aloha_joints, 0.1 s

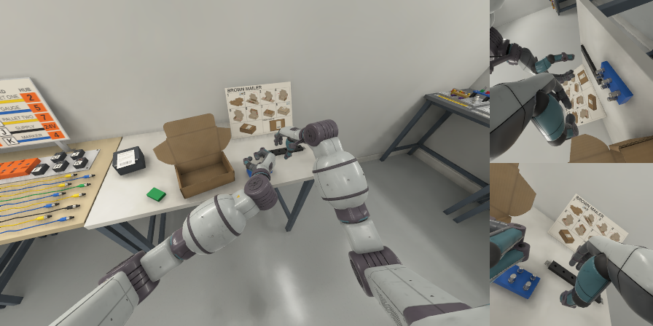R joints 41 24 -5 108 30 -77 1, 762 -267 965, 20 5 -98, 95 23 21, 67, tips 22 14 153, 30 101 155, 6 102 155. L joints 50 14 -61 113 -33 -68 -16, 698 -105 999, 86 44 -25, -47 88 -8, 4, tips 24 -41 133, 26 -76 135, 9 -54 93. Torso joints 509. Base. Head -7 45. Camera 177 -12 1482, 70 -8 -71, -12 -99 0
[0.870, 0.244, -1.065, 1.971, -0.576, -1.179, -0.282, 0.03, 0.024, -0.041, 0.133, 0.026, -0.076, 0.135, 0.009, -0.054, 0.093, 0.712, 0.422, -0.094, 1.891, 0.519, -1.339, 0.017, 0.56, 0.022, 0.014, 0.153, 0.030, 0.101, 0.155, 0.006, 0.102, 0.155, 0.509, 0.000, 0.000, 0.000, -0.121, 0.786]

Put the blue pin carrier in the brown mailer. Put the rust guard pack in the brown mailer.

[0.870, 0.245, -1.065, 1.972, -0.576, -1.179, -0.282, 0.03, 0.024, -0.041, 0.133, 0.026, -0.076, 0.136, 0.009, -0.054, 0.092, 0.711, 0.423, -0.094, 1.893, 0.518, -1.339, 0.017, 0.57, 0.022, 0.014, 0.153, 0.030, 0.102, 0.155, 0.006, 0.102, 0.155, 0.509, -0.014, 0.028, 0.015, -0.120, 0.786]
